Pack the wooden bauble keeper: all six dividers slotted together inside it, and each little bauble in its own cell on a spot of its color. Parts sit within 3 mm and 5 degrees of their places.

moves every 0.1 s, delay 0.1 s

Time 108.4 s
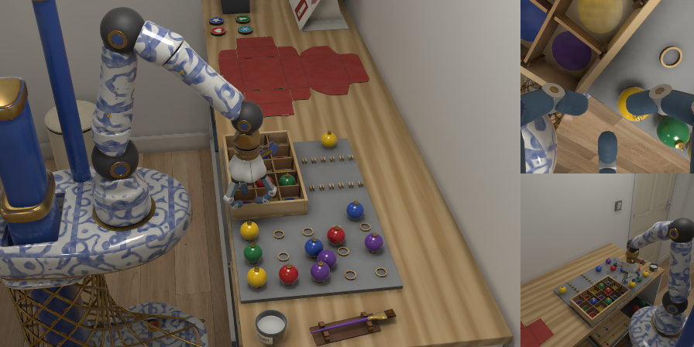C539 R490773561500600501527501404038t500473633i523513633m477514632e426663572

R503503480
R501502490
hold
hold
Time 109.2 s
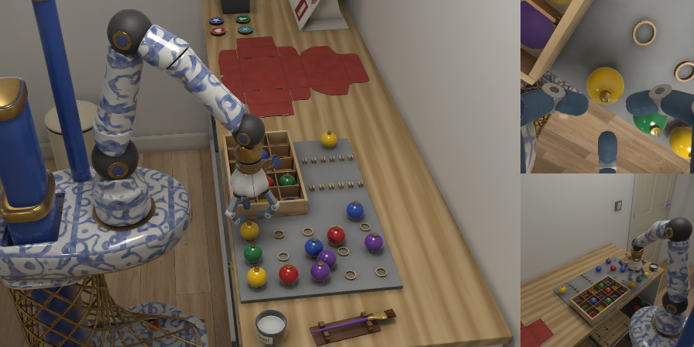C539 R491775551500600499527499404036t500474633i523513633m477513632e430663572

R499513500t500503500i496497500m504498500e511503506
R500512500t500502500i496497500m504498500
R500510501t500503500i496497500m504498500
R500505500t500503500i495498500m504498500
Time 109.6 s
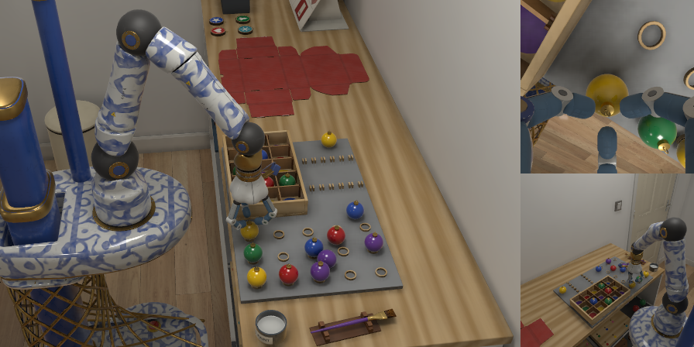C539 R491781552500600499527499404024t500480633i518510633m482510632e434665574

Rt500504500i495498500m504498500
Rt500504500i495498500m504497500
Rt500504500i496497500m504497500
Rt500504500i496497500m504497500
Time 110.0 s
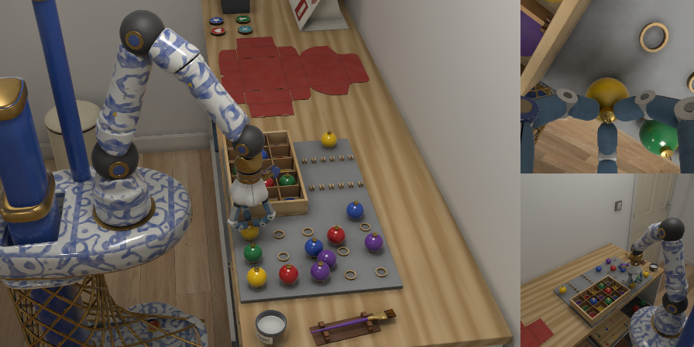C539 R491782552500600499527499404014t500484633i512507633m487508633e435665574

Rt500504500i495497500m504498500
Rt500502500i499500500m500501500
Rt500501498i497499497m503499497
R500499500t500503497i495497496m505497496
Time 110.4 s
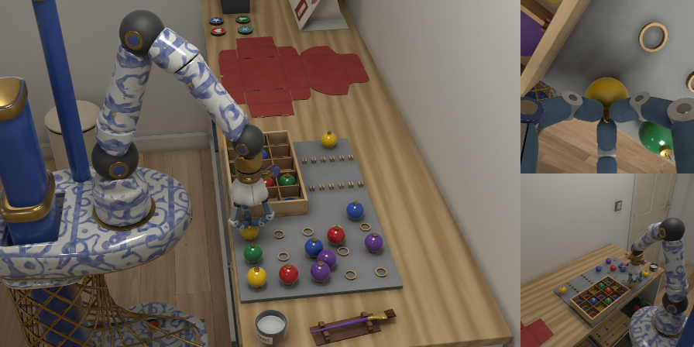C539 R491782552501600499527499404008t500487633i509505633m489506633e435665574

R500492500
R500483501m505497497
R502474505
R505469510
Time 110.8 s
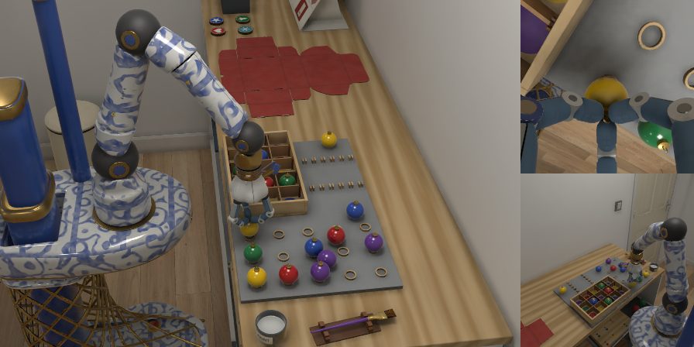C539 R491779552501600499527499404007t500488632i509505632m490505632e432664573

R509470519
R512474528
R516483537500500501500
R518492542
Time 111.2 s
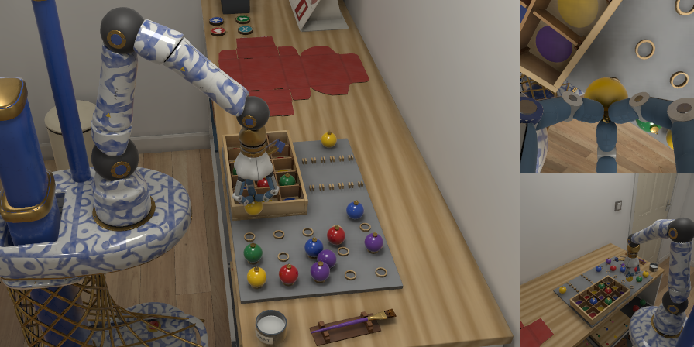C539 R494766559501600499527499404007t500488632i509505632m490505632e426662572

R518500541
R516504536
R511506525
R506506515
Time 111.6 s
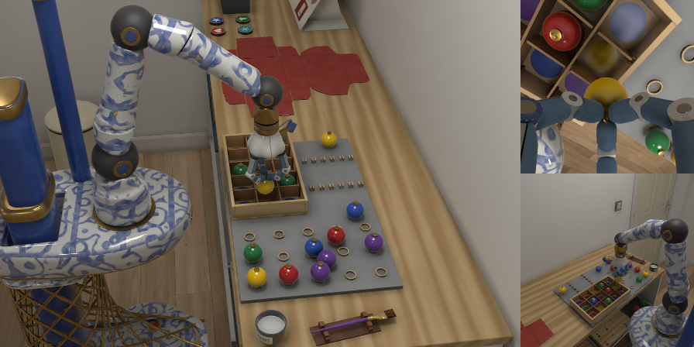C539 R502765576500600499527499404007t500488632i509505632m490505632e431664578

R503504506
R501501502
hold
hold
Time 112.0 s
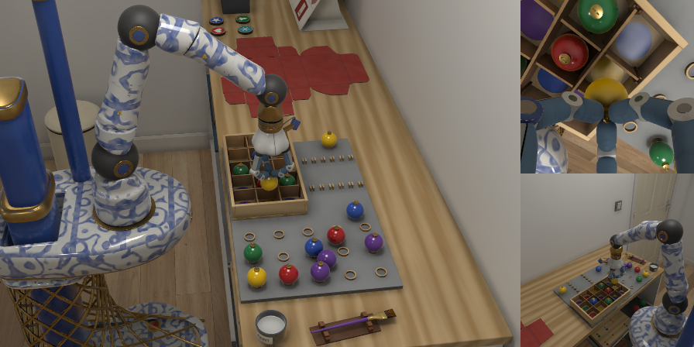C539 R504767580500600499527499404007t500488632i509505632m490505632e433665580

R499506498
R499513497
R499519497
R499522498
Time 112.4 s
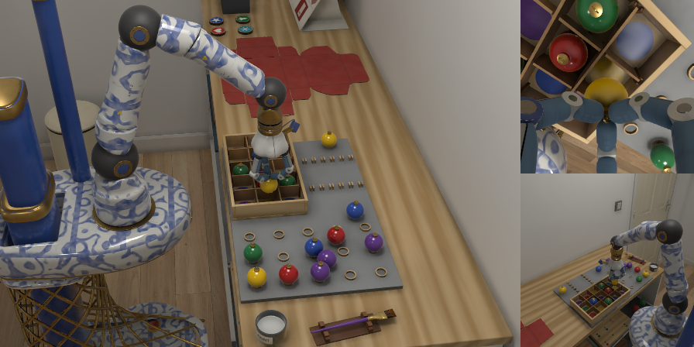C539 R503769580500600499527499404007t500488632i509505632m490505632e434665580

R500520500
R500517500
R499512500
R499508500
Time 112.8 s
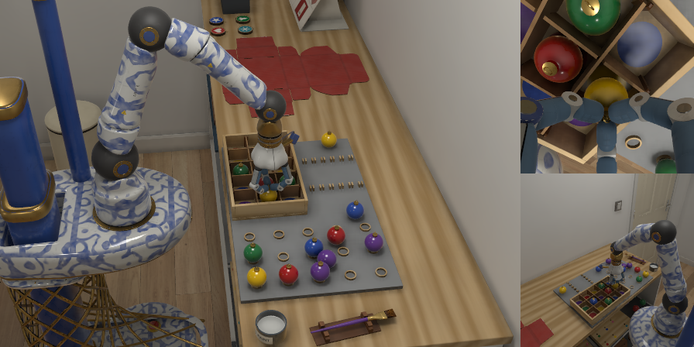C539 R503778579500600499527499404007t500488632i509505632m490505632e439667582

R500504500
hold
hold
hold
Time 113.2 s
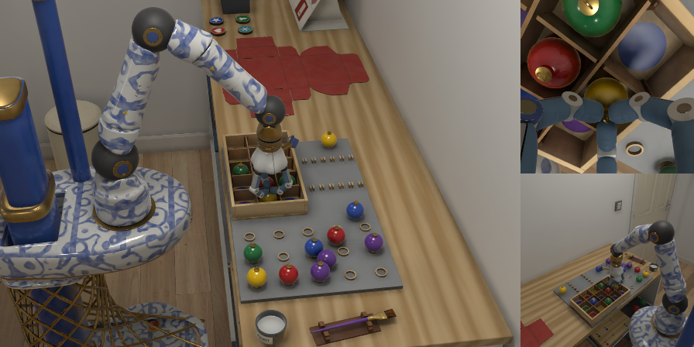C539 R503780579500600499527499404007t500488632i509505632m490505632e440667583

Rt500501500i498499499m502499499
R500501500t500501500i499500500m501500500
Rt500499500i501500500m499500500
Rt500498500i502501500m498501500
Rt500497499i502501499m498501499
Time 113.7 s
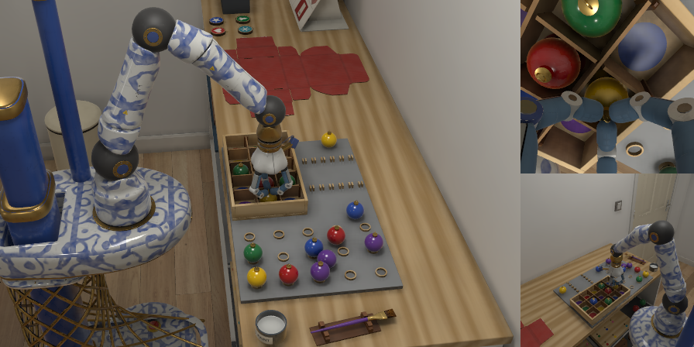C539 R503781579500600499527499404008t500487633i510505633m489506633e440667583

Rt500497499i503502499m497502499
Rt500495500i507504500m495503500
hold
Rm497502501
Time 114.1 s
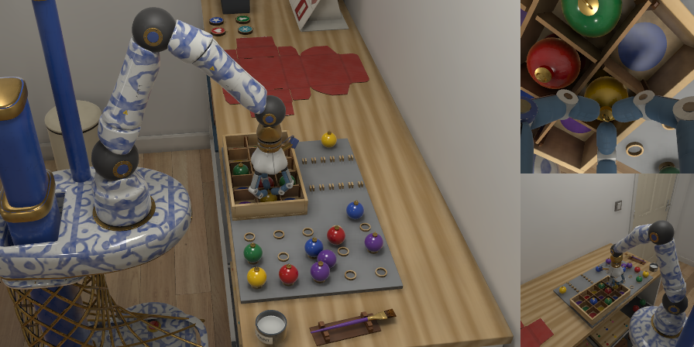C539 R503781579500600499527499404014t500484632i512507632m487507632e440667583

R501497501t500497500i503502500m498502500
R503490505t500492500i506504500m493504500
R508485513i506504500
R517485526500499500500m495503500
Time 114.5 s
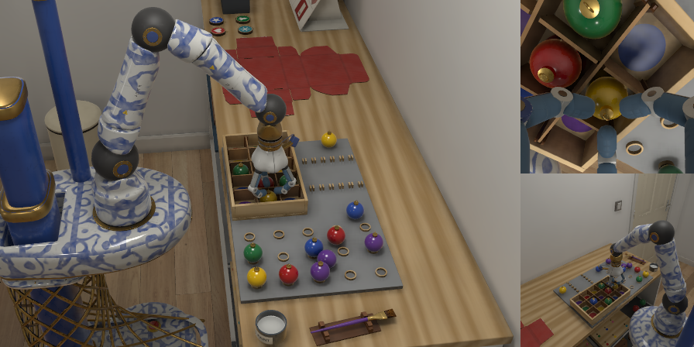C539 R504779580500600499527499404027t500478632i519511633m482510632e440667583

R524488536
R527493542500499500500
R528496544
R529499544501499500500
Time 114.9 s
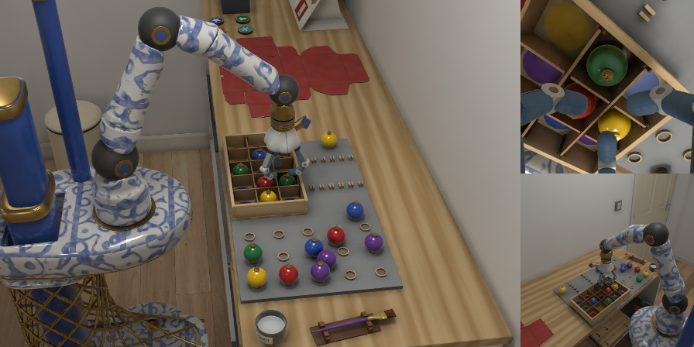C539 R513774594500600499528499404038t500473632i523514633m477513632e444670588

R530500546501498499500
R530501546
R530501545501499499500
R530501545501499500500
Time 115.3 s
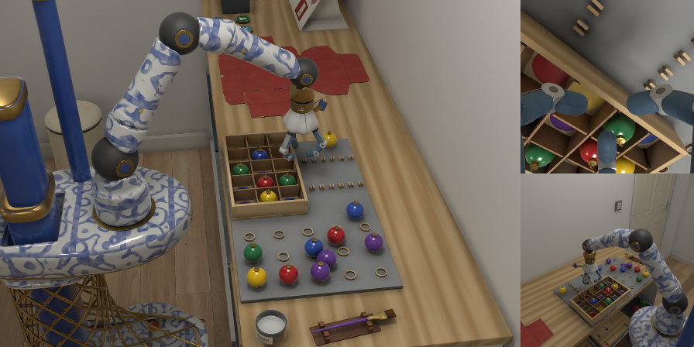C539 R524773611500600499530499405038t500473632i523514633m477513632e454678598

R529501545
R529501544501499499500
R528501541501498499500
R526502537
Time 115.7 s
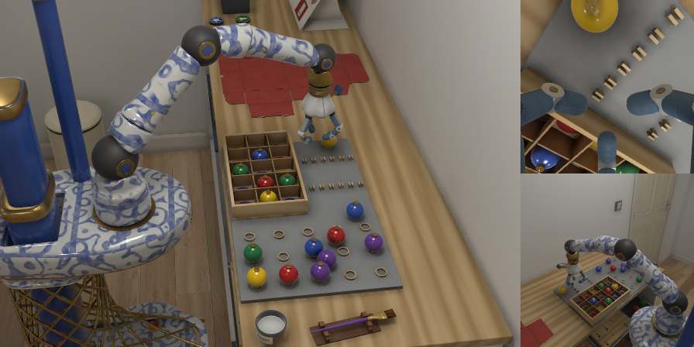C539 R538773633499600499531499405038t500473632i523514633m477513632e464692607

R523504533
R516505524
R509505514
hold
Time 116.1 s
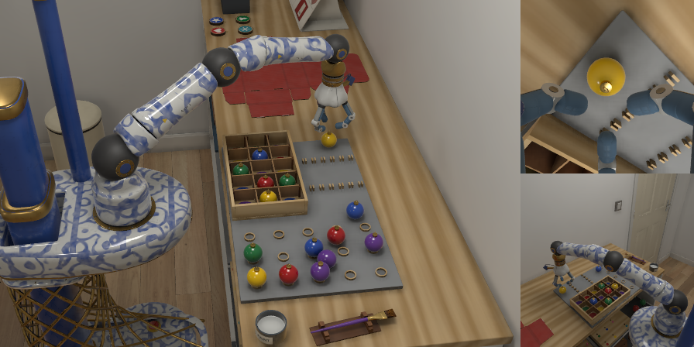C539 R547775646499600499532499405038t500473632i523514633m477513632e474709613

hold
R500499500
hold
hold
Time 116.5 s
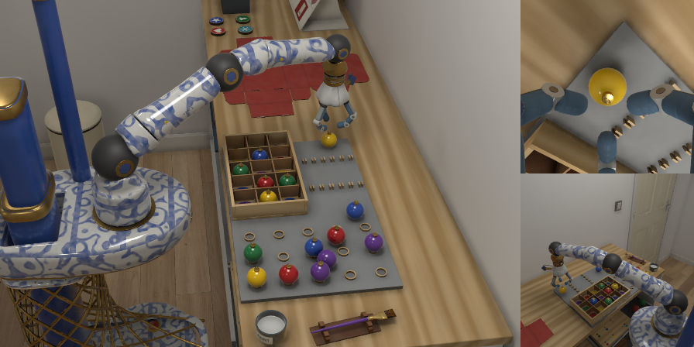C539 R548775648500600500532500405038t500473632i523514633m477513632e475712613

R500505499500499500500t500505500i497498500m503498500
R500510499t500506500i496497500m504498500
R500513499i496497500m504498500
R500512500t500504500i496497500m504498500
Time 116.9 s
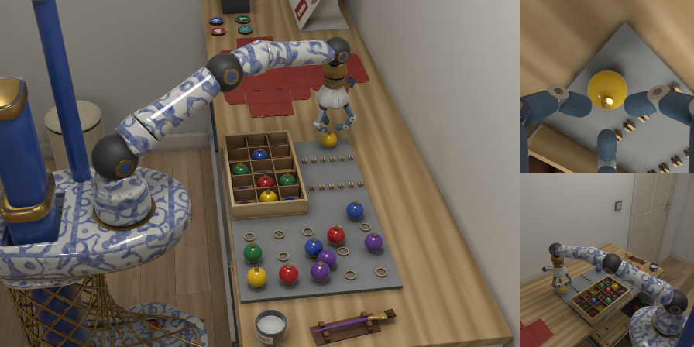C539 R548778648500600500533500406031t500477632i521512633m479512632e475712613

R500510500i495498500m504498500
R500508500t500503500i495498500m504498500
R500504500t500503500i495498500m504498500
R500501500t500504500i496497500m504498500
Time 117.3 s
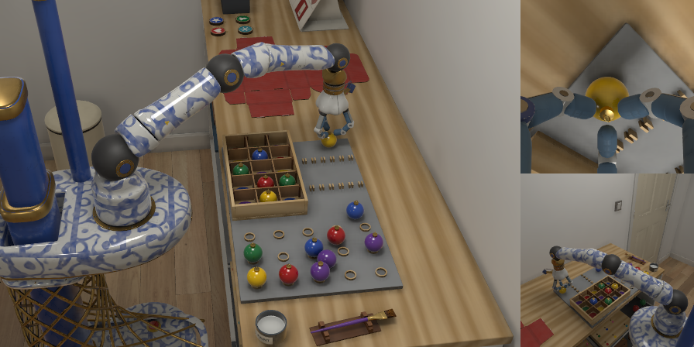C539 R548782648500600500533500406021t500481633i516509633m484509632e475713614

Rt500504500i496497500m504498500
Rt500504500i496497500m504497500
Rt500504500i495497500m504497500
Rt500504500i495497500m504497500
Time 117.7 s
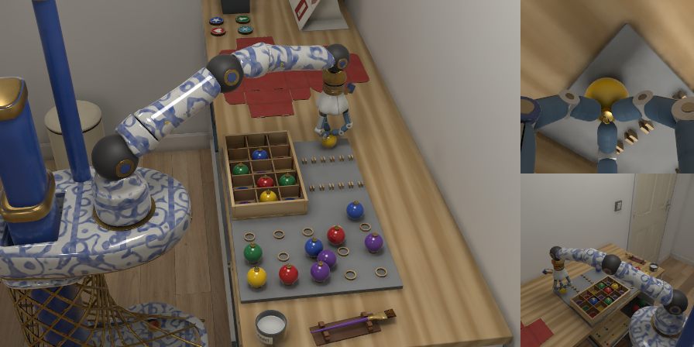C539 R549782648500600500533500406011t500486633i511506633m488507633e475713614

Rt500499500i495497500m501500500
Rt500501499i499499499m502499499
R500499500t500503497i497498497m505498496
R499491499500500499500t500505497m505497496
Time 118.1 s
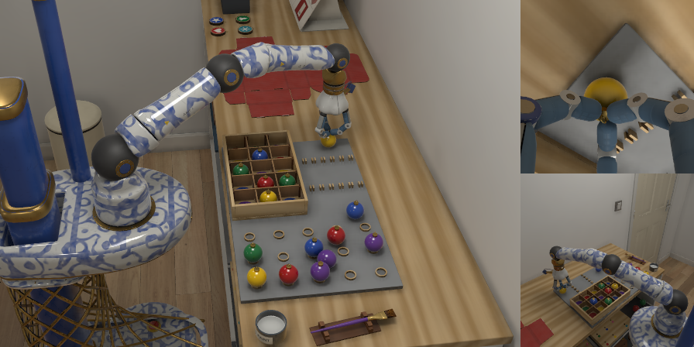C539 R549782648500600500533500406008t500486633i508504633m489506633e475713614

R498480497i496498497
R493471492t500505498m505496497
R487467486i496497497
R479469478501500500500t500504498m505496496
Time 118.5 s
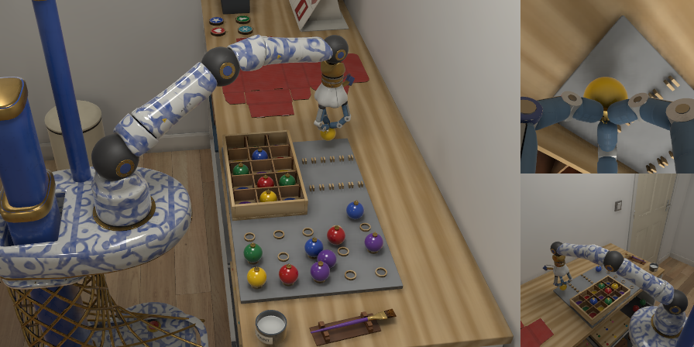C539 R547773646501600500533500406007t500487632i508505632m490506633e473707613

R472476471t500504497i495496496m506495495
R468485465499500500500t500505497m507495495
R465491462i494496495m507495494
R464496461499500501500
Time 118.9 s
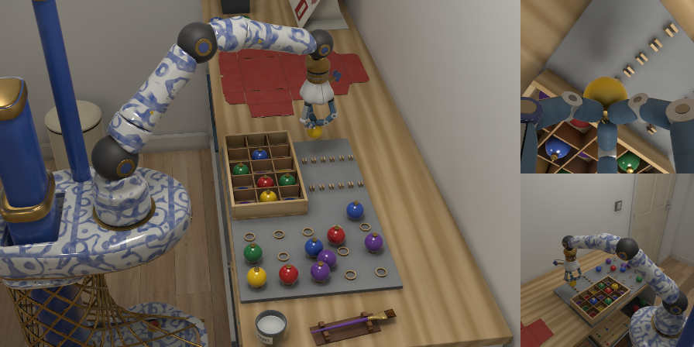C539 R536765635502600501533500406007t500487633i508505632m490506633e461688606

R465499461499500502500
R467502463
R470503467
R478504475499500502500
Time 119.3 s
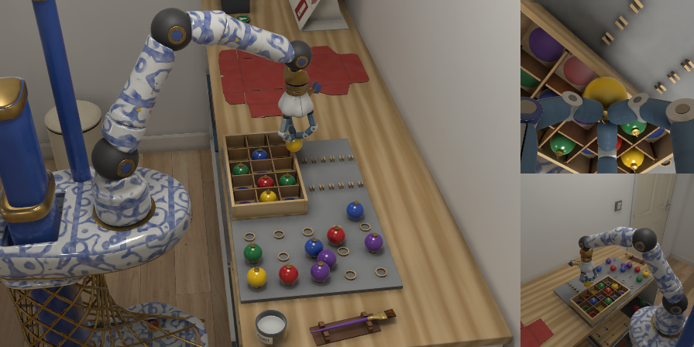C539 R520765617501600500533500406007t500487633i508505632m490506633e448674597

R486505484
R494504493
hold
R500500500499500500500
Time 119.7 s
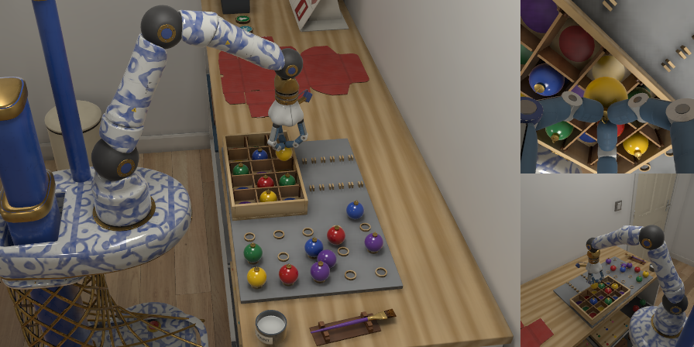C539 R514767611499600500533500406007t500487633i508505632m490506633e443671593

hold
hold
R501506499500500501500
R502513499499500502500
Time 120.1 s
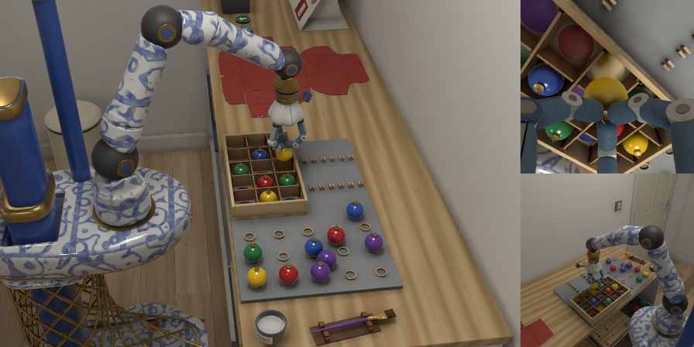C539 R514767611499600499533499406007t500487633i508505632m490506633e443671593

R502519499499500502500
R501521500
R500520499
R500517499
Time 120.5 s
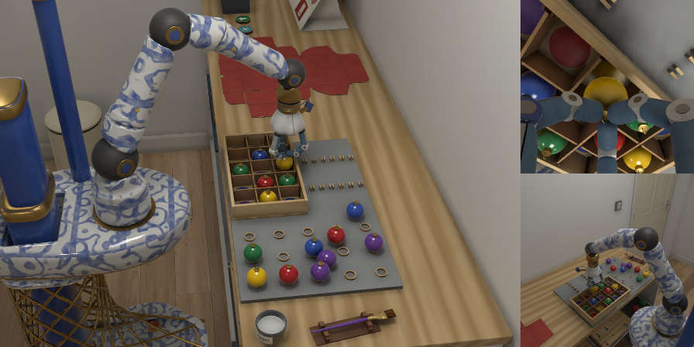C539 R515775611497600498533499406007t500487633i508505632m490506633e447674595

R500513500i495495496m507494494
R500507500
R500503500
hold
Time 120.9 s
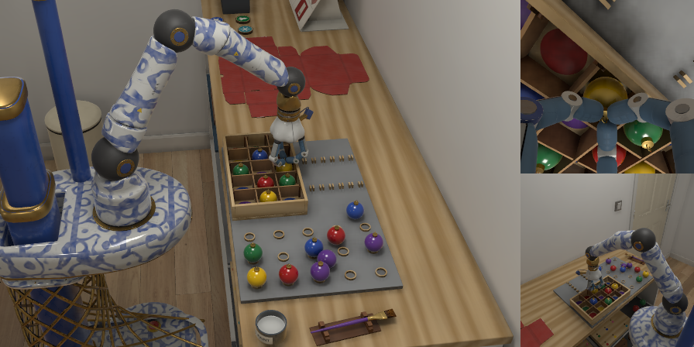C539 R515780611497600498533499406006t500487633i508504632m490506633e449675596

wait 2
R500500500t500503498i497498498m504497497
R500501500t500501500i499500500m501500500
Rt500499500i501500500m499500500
Rt500498500i502501500m498501500
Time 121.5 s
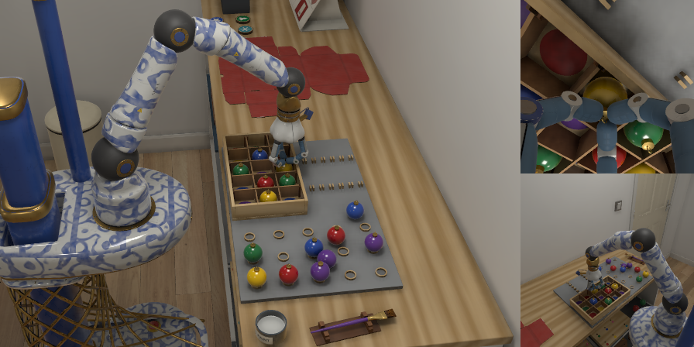C539 R515780611497600498533499406007t500487633i508505633m490506633e450675597

Rt500497500i503501500m498501500
Rt500497500i503502500m497502500
Rt500494500i508504500m494503500
Rt500496500i507504500
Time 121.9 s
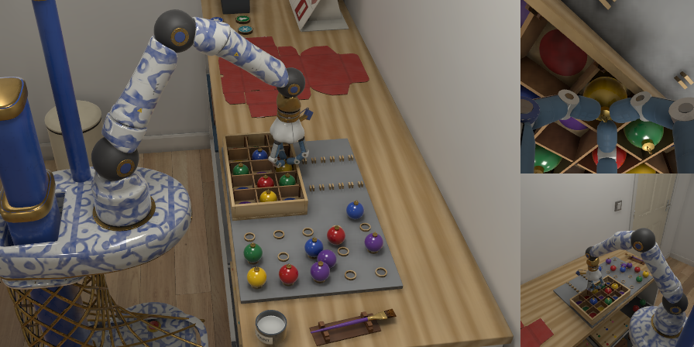C539 R515780611497600498533499406012t500484633i510506633m488507633e450675597

hold
Rt500501500i501501500m500500499
R502495497t500496500i504503500m496503500
R507488493t500493500i507504500m494504500
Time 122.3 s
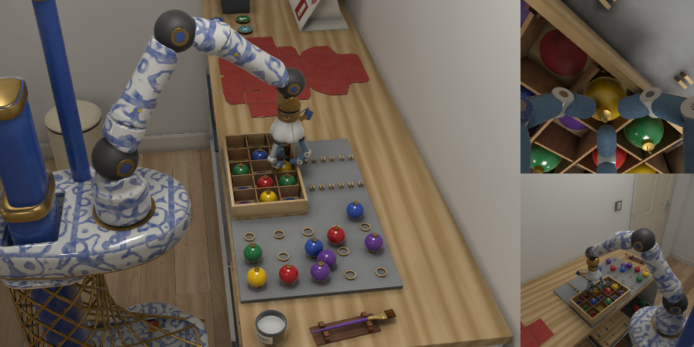C539 R515780611497600498533499406023t500480633i517510633m483509633e450675597

R516484485m494504500
R528485476
R536490469501500499500
R539495466
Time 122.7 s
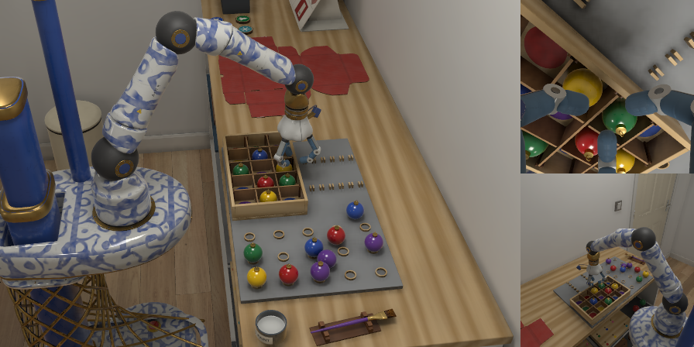C539 R522775605497600498533499406037t500474633i523513633m477513633e452676594

R540497464
R541499463500500499500
R540501464
R538501465501500498500
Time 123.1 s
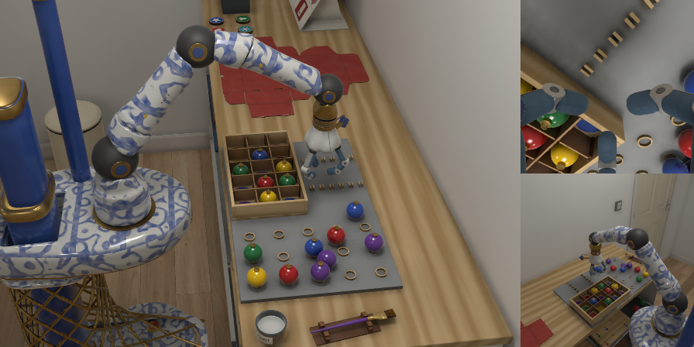C539 R539773589498600499533500406038t500473633i524514633m477513633e464683589

R536502467
R533503470
R527504477
R518505484
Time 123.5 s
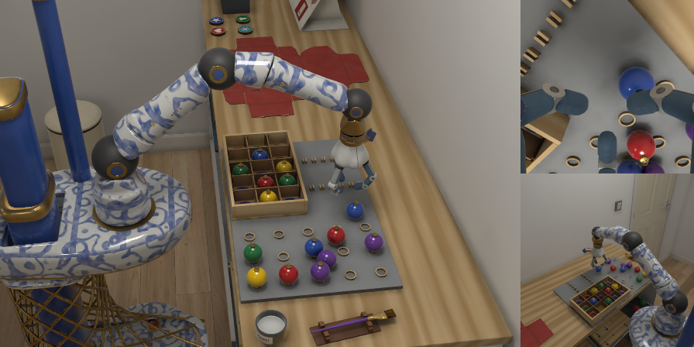C539 R554774575499600500533500406038t500473633i524514633m477513633e476694583

R510504491
R503502497500500499500
hold
R500499500
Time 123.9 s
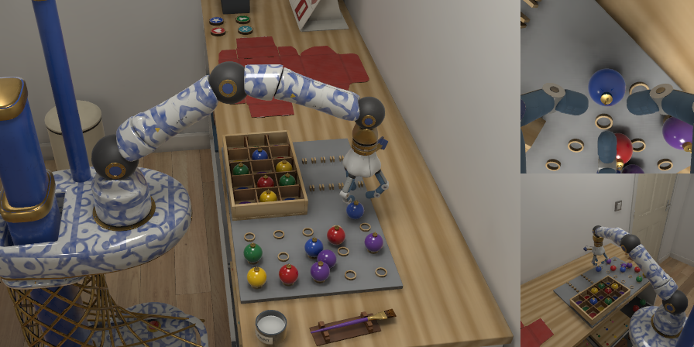C539 R559775571499600500533500406038t500473633i524514633m477513633e480699580

hold
Rt500502500i499500500m501500500
R499503500t500506500i495497500m504497500
R499508500
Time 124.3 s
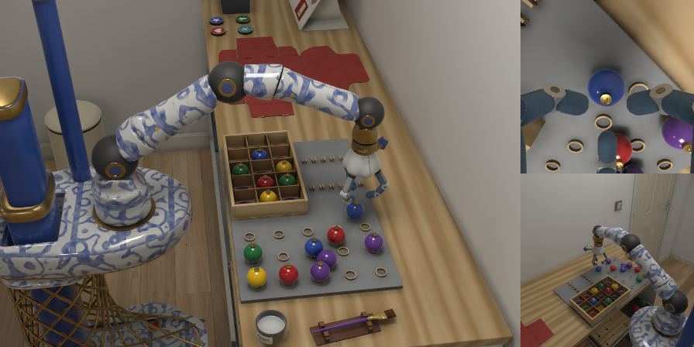C539 R559775571500600500533500406037t500474633i523513633m477513633e480699580

R499511499i495497500m504497500
R499513499t500503500i495497500m505498500
R499512500t500503500i495497500m505498500
R500510500i495497500m505498500
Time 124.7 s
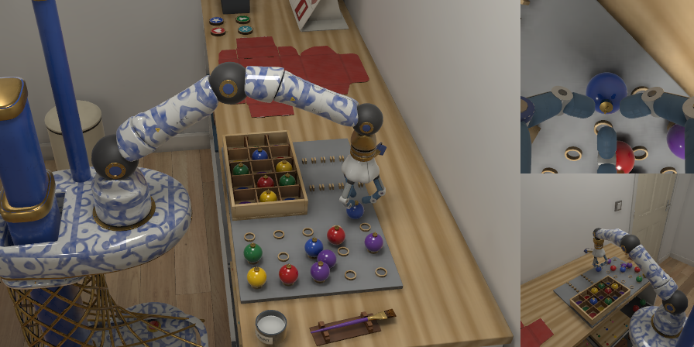C539 R559780570500600500533500406026t500479633i518510633m481510633e480699580

R500506500t500504500i495497500m504497500
Rt500504500i495497500m504497500
Rt500504500i495497500m504497500
R500500500t500505500i495497500m505497500
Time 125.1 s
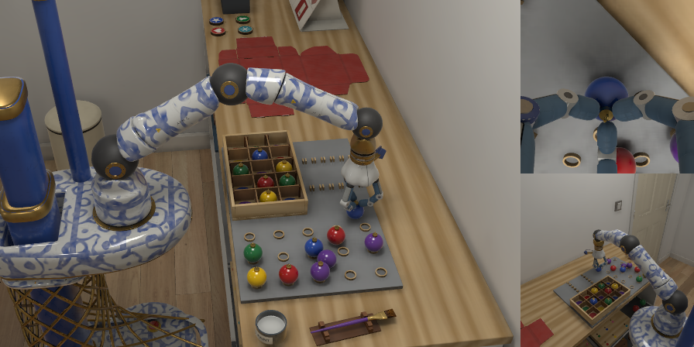C539 R559782570500600500533500406014t500484633i512507633m487507633e481700580

Rt500505500i495497500m505498500
Rt500500499i497499499m500500499
Rt500502498i497498497m503498497
Rt500503496i495497495m506497495
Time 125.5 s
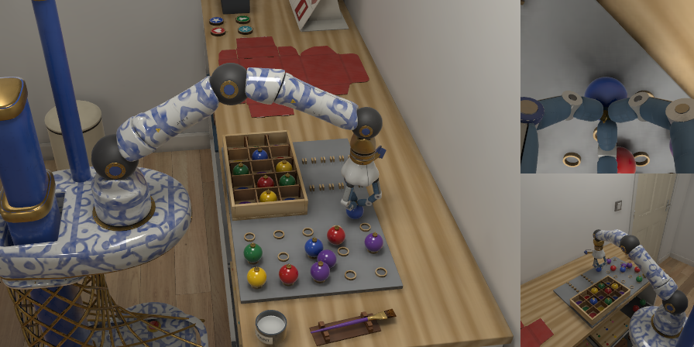C539 R559782570500600500533500406008t500487634i509505634m489506634e481700580

Ri496498496m506497496
R499495500t500503498i496498497
R499487500i495498497
R495477501
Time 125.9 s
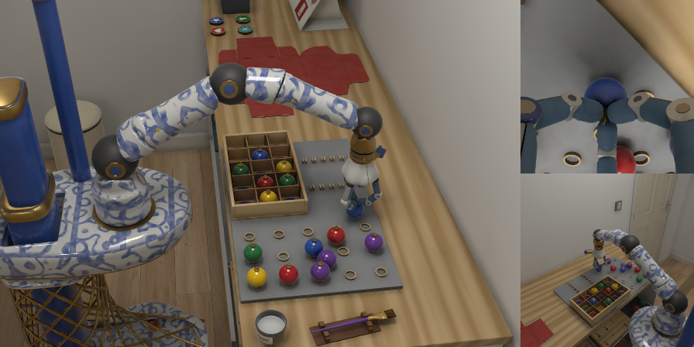C539 R559781570500600500533500406007t500487632i508504632m490506632e481700580

R491470503
R482468505
R473472507t500504498m506496496e474471509
R464478509
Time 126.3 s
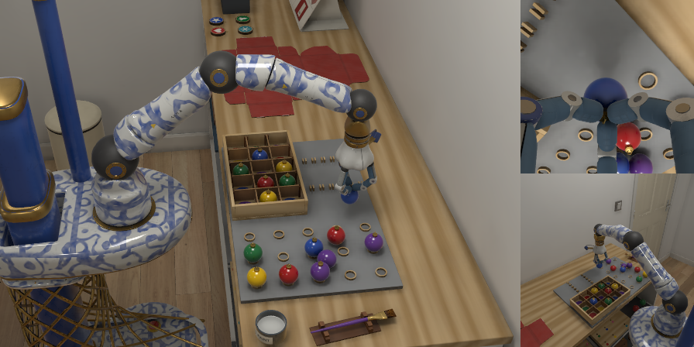C539 R553769572500600500533500406007t500487632i508504632m490506632e476693581

R458486512i494497496
R455493512t500505497i493497495m507495495
R453497512499500501500
R455501511
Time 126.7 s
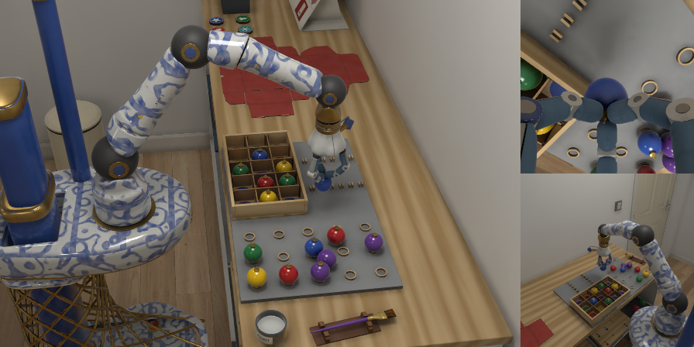C539 R535764577501600500533500406007t500487632i508504632m490506632e460679584

R459503511
R468504508500500502500
R479505505
R490505502
